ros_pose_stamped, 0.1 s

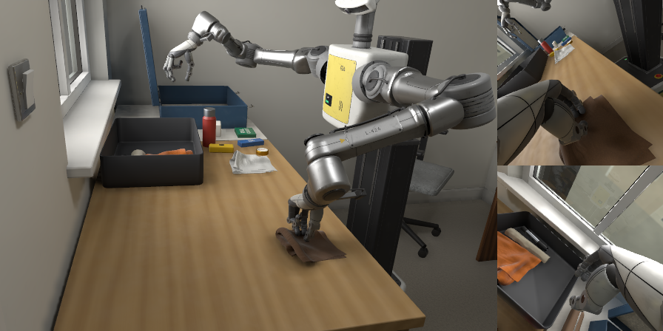R 661 -293 283, 0 -1 -100, 99 10 0, 39, tips 14 23 134, 26 78 135, 7 78 135, -11 43 71. L 417 510 19, 0 -1 -100, -5 100 -1, 16, tips 17 -40 130, 25 -72 134, 6 -73 132, -11 -43 68. Base. Camera 794 1342 551, -24 -90 -36, -97 24 5
right_pose: {position: {x: 0.6607, y: -0.2929, z: 0.2831}, orientation: {x: 0.671, y: 0.742, z: -0.002, w: 0.001}}
right_gripper: {position: 0.0390}
right_thumb: {thumb_x: 0.0141, thumb_y: 0.0231, thumb_z: 0.1341}
right_index: {index_x: 0.0258, index_y: 0.0782, index_z: 0.1352}
right_middle: {middle_x: 0.0068, middle_y: 0.0783, middle_z: 0.1350}
right_ring: {ring_x: -0.0106, ring_y: 0.0431, ring_z: 0.0714}
left_pose: {position: {x: 0.4171, y: 0.5098, z: 0.0193}, orientation: {x: 0.027, y: -1.000, z: 0.007, w: 0.001}}
left_gripper: {position: 0.0161}
left_thumb: {thumb_x: 0.0172, thumb_y: -0.0399, thumb_z: 0.1300}
left_index: {index_x: 0.0246, index_y: -0.0716, index_z: 0.1336}
left_middle: {middle_x: 0.0062, middle_y: -0.0728, middle_z: 0.1324}
left_ring: {ring_x: -0.0110, ring_y: -0.0432, ring_z: 0.0683}
base: {forward: 0.0000, left: 0.0000, turn_left: 0.000}

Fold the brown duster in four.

right_pose: {position: {x: 0.6607, y: -0.2927, z: 0.2832}, orientation: {x: 0.671, y: 0.742, z: -0.002, w: 0.001}}
right_gripper: {position: 0.0392}
right_thumb: {thumb_x: 0.0143, thumb_y: 0.0231, thumb_z: 0.1341}
right_index: {index_x: 0.0258, index_y: 0.0778, index_z: 0.1352}
right_middle: {middle_x: 0.0067, middle_y: 0.0778, middle_z: 0.1350}
right_ring: {ring_x: -0.0106, ring_y: 0.0429, ring_z: 0.0707}
left_pose: {position: {x: 0.4168, y: 0.5086, z: 0.0177}, orientation: {x: 0.028, y: -1.000, z: 0.007, w: 0.001}}
left_gripper: {position: 0.0342}
left_thumb: {thumb_x: 0.0146, thumb_y: -0.0255, thumb_z: 0.1341}
left_index: {index_x: 0.0257, index_y: -0.0767, index_z: 0.1352}
left_middle: {middle_x: 0.0073, middle_y: -0.0775, middle_z: 0.1349}
left_ring: {ring_x: -0.0110, ring_y: -0.0432, ring_z: 0.0716}
